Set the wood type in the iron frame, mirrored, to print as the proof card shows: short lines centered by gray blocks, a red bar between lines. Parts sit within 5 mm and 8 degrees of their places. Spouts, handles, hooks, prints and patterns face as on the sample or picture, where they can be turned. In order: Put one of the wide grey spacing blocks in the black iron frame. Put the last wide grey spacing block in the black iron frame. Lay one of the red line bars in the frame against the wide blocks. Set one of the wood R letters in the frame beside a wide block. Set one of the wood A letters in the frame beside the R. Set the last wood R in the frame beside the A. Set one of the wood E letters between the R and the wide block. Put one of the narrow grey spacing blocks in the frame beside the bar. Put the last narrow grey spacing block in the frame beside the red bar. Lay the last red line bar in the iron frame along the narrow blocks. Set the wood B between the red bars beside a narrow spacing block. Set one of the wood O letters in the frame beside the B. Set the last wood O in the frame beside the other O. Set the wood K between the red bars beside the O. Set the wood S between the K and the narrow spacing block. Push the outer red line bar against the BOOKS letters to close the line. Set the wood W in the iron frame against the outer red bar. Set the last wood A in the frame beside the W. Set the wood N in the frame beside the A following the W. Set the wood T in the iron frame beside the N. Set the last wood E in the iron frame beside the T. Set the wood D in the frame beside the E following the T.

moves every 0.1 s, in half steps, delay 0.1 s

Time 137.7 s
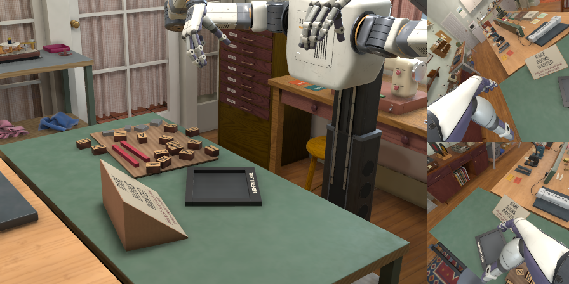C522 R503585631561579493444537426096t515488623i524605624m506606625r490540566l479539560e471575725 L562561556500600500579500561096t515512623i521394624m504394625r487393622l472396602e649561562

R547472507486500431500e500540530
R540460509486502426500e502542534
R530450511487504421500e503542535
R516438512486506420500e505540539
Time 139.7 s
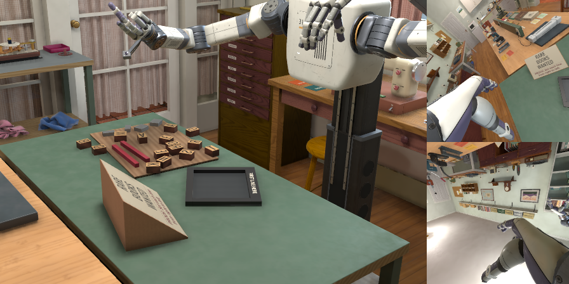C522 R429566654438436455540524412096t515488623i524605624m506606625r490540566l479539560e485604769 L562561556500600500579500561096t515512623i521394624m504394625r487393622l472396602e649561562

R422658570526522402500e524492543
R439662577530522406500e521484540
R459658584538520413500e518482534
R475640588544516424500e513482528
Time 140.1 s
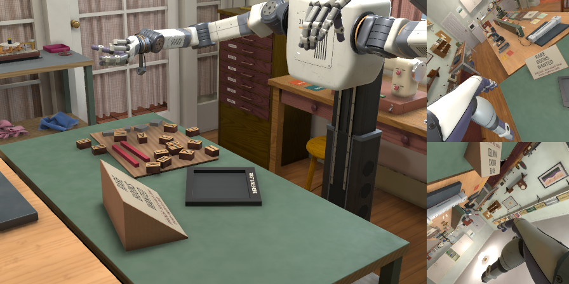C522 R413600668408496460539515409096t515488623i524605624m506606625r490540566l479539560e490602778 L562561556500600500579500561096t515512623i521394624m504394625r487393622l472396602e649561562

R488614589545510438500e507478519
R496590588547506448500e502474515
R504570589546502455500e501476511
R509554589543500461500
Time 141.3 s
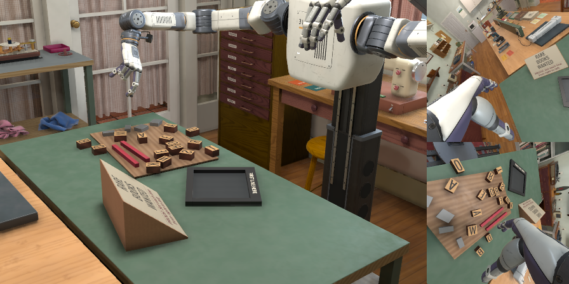C522 R423633720447585495565537434096t515488623i524605624m506606625r490540566l479539560e492590786 L562561556500600500579500561096t515512623i521394624m504394625r487393622l472396602e649561562

R531488555514490475500
R530486548513490477500
R526486542510490480500
R523486537509492481500e500486503
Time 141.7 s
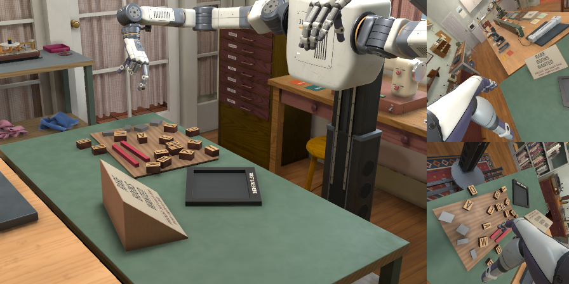C522 R429631730461592499575531442096t515488623i524605624m506606625r490540566l479539560e493588787 L562561556500600500579500561096t515512623i521394624m504394625r487393622l472396602e649561562

R522486533506492484500
R519488527505494486500
R515490522504494490500
R511492515502496491500
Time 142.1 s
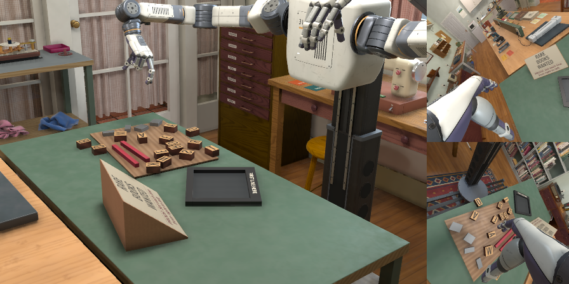C522 R433628735470595501581526447096t515488623i524605624m506606625r490540566l479539560e493586787 L562561556500600500579500561096t515512623i521394624m504394625r487393622l472396602e649561562

R509494511503498494500
hold
hold
hold
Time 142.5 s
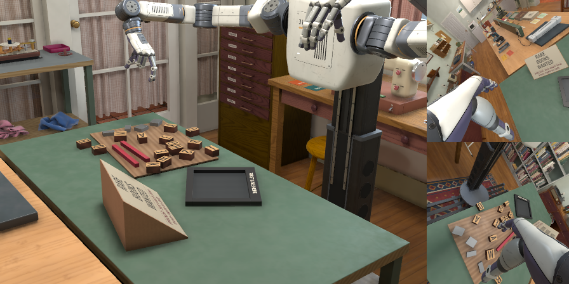C522 R435628737472596501582524448096t515488623i524605624m506606625r490540566l479539560e493586788 L562561556500600500579500561096t515512623i521394624m504394625r487393622l472396602e649561562

R499514501500500497500t500509501i500488501m500491500
R499528501500500494500t500512501i500485501m500488500
R497548500500500492500t500513501i500487500m500488500
R499560499499500489500t500512500i500489500m500488500
R497576500499500486500t500513500i500489500m500488500
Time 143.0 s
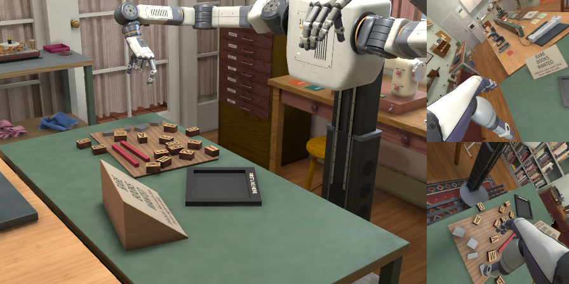C522 R435632737475597501582522448079t515499624i524591625m506595625r490540566l479539560e492587786 L562561556500600500579500561096t515512623i521394624m504394625r487393622l472396602e649561562

R497584500499500486500t500511500i500495500m500488500
R497588500501500484500t500505500i500496500m500495500
R497590500499500483500t500499500i500499500m501500500
R497590500499500483500t500507500i500494500m500497500r500501499l500500499
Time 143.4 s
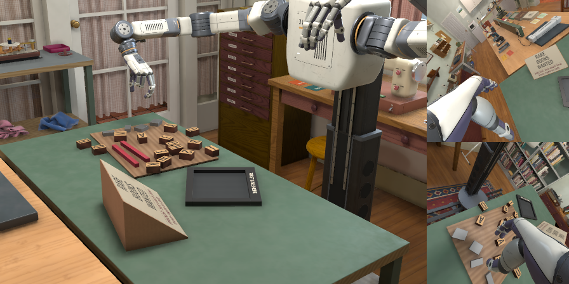C522 R434648737485599501584513447056t515512624i524583625m506582625r490540566l479539560e490594782 L562561556500600500579500561096t515512623i521394624m504394625r487393622l472396602e649561562

R497588500501500484500t500502500i500499500m500498500r500501500
R497576500501500487500t500510499i500496499m500494499r500500499l500500499
R497562500501500490500t500498500i500502500m500499500r500500501l500500501
R500542500498500493500t500498500
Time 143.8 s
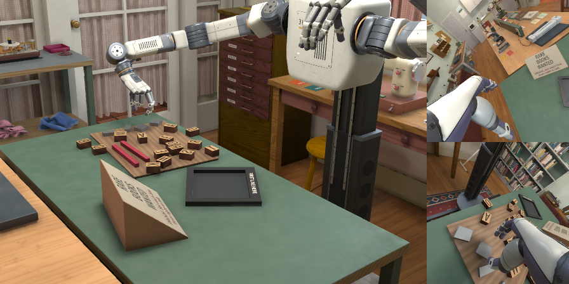C522 R434665737496600500585503447049t515515624i524579625m506580625r490540566l479539559e487603773 L562561556500600500579500561096t515512623i521394624m504394625r487393622l472396602e649561562

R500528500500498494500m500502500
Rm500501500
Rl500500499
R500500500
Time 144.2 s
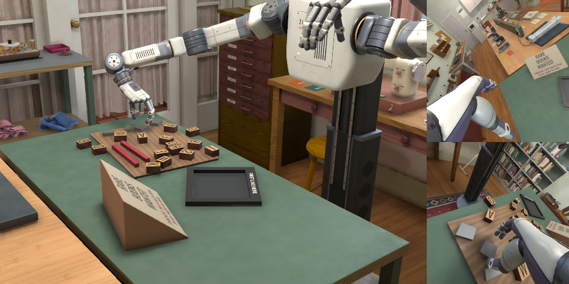C522 R434672737501600500585499448052t515514624i524581625m506580625r490540566l479539560e485606768 L562561556500600500579500561096t515512623i521394624m504394625r487393622l472396602e649561562

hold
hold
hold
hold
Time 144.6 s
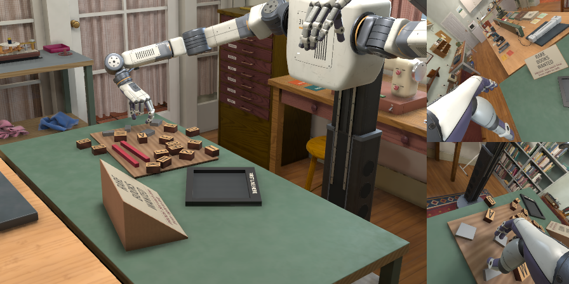C522 R434672737501600500585500448052t515514624i524581625m506580625r490540566l478539559e485606768 L562561556500600500579500561096t515512623i521394624m504394625r487393622l472396602e649561562

R512492519500492500500
R529486539500482500500
R546488563499472501500e526470564
R554498572499466501500e528466565
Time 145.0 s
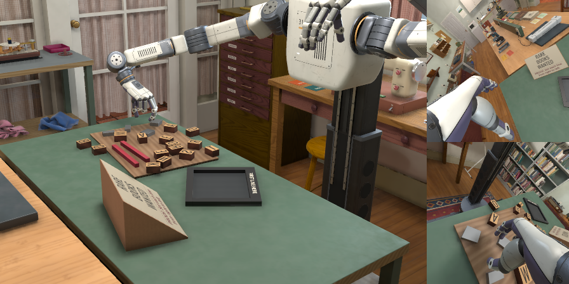C522 R439670743500600500590500457052t515513624i524581625m506580625r490540566l478539559e488603775 L562561556500600500579500561096t515512623i521394624m504394625r487393622l472396602e649561562

R546506563500470500500
R532510542500480500500
R515508519
R505504507501496499500
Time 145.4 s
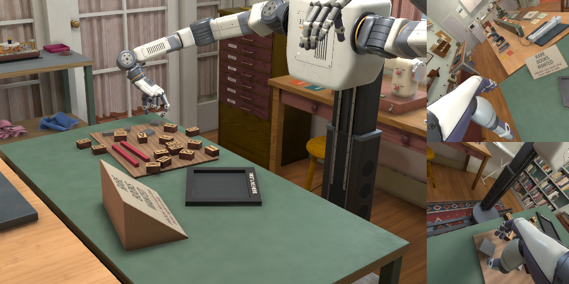C522 R446671753499600500596501471052t515513624i524581625m506580625r490540566l478539559e492599782 L562561556500600500579500561096t515512623i521394624m504394625r487393622l472396602e649561562

hold
hold
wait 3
R500502500
R500506500
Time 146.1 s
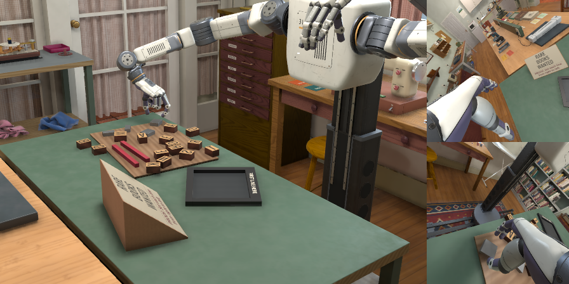C522 R446672753500600500596500472052t515513624i524581625m506580625r490540566l478539559e492599782 L562561556500600500579500561096t515512623i521394624m504394625r487393622l472396602e649561562

R500512500
R500514500
R500512500
R500512500
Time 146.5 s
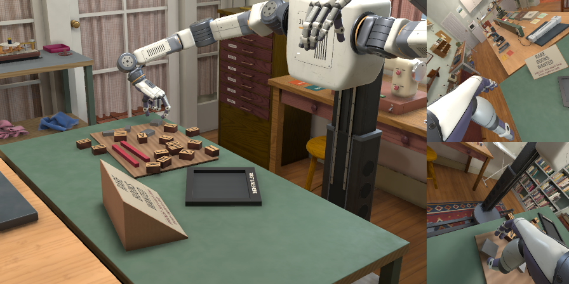C522 R446673753500600500596500472052t515513624i524581625m506580625r490540566l478539559e492600782 L562561556500600500579500561096t515512623i521394624m504394625r487393622l472396602e649561562

R500512500
R500512500
R500512500
R500514500
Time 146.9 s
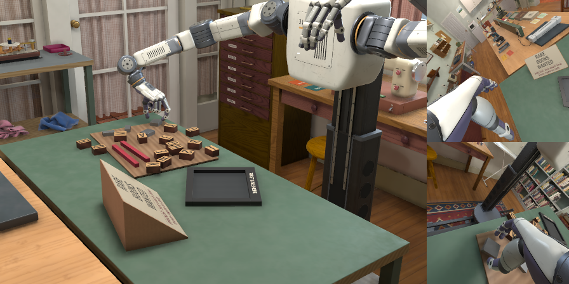C522 R446676753500600500596500472052t515513624i524581625m506580625r490540566l478539559e492601781 L562561556500600500579500561096t515512623i521394624m504394625r487393622l472396602e649561562

R500514500
R500512500
R500510500
R500512500
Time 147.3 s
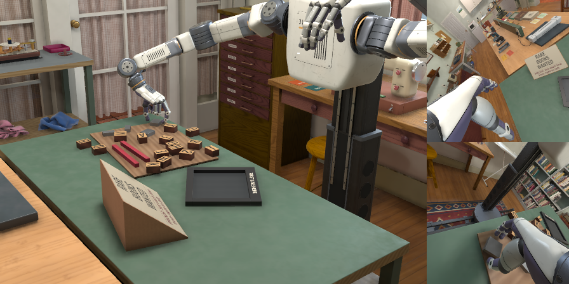C522 R446678753500600500596500472052t515513624i524581625m506580625r490540566l478539559e492603780 L562561556500600500579500561096t515512623i521394624m504394625r487393622l472396602e649561562

R500512500
R500512500
R500512500
R500500500
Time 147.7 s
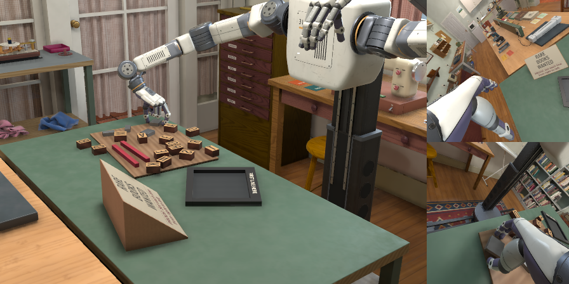C522 R446680753500600500596500472052t515513624i524581625m506580625r490540566l478539559e492604779 L562561556500600500579500561096t515512623i521394624m504394625r487393622l472396602e649561562

hold
hold
hold
hold
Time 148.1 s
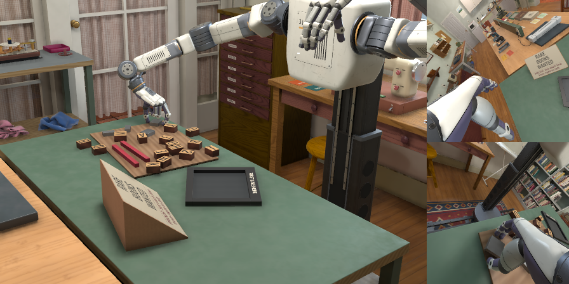C522 R446680753500600500596500472052t515513624i524581625m506581625r490540566l478539559e492604780 L562561556500600500579500561096t515512623i521394624m504394625r487393622l472396602e649561562

hold
R499500499497502500500
R499498499t500505500i500495500m500495500
hold
Rt500505500i500495500m500495500
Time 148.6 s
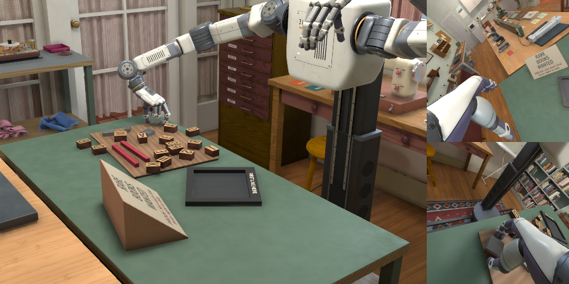C522 R446680753500600499596500471048t515515624i524579625m506578625r490540566l478539559e492604780 L562561556500600500579500561096t515512623i521394624m504394625r487393622l472396602e649561562

Rt500504500i500495500m500495500
Rt500504500i500495500m500495500
Rt500504500i500495500m500495500
Rt500504500i500495500m500495500
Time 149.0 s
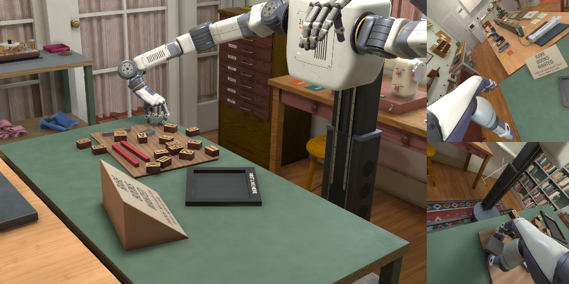C522 R446680753500600499596500471037t515520624i524572625m506572625r490540566l478539559e492604780 L562561556500600500579500561096t515512623i521394624m504394625r487393622l472396602e649561562

Rt500504500i500495500m500495500
Rt500499500i500494500m500499500
Rt500504499i500499499m500499499r500500499
Rt500509498i500498499m500498499r500500497l501500498
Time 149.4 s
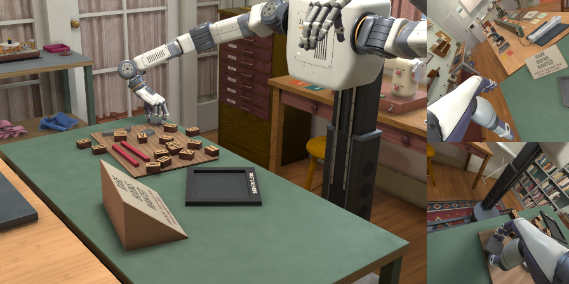C522 R446680753500600499596500471033t515520625i524568626m506569625r490540566l478539559e492604780 L562561556500600500579500561096t515512623i521394624m504394625r487393622l472396602e649561562

Rt501511498m500497499
R500498500i499496499m500496499r500500497l501501497
R500488500m500495499r500500497
R500478500r500500497l501500498
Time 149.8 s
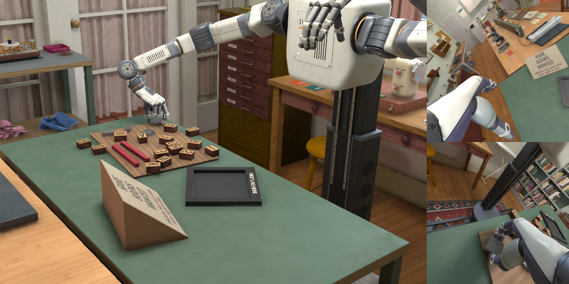C522 R446680753500600499596500471031t515523624i524569625m506569625r490540563l479540557e492604780 L562561556500600500579500561096t515512623i521394624m504394625r487393622l472396602e649561562

R500466500r500500497l500500498
R500462500
R500472500r500500497l500500498
R500488500
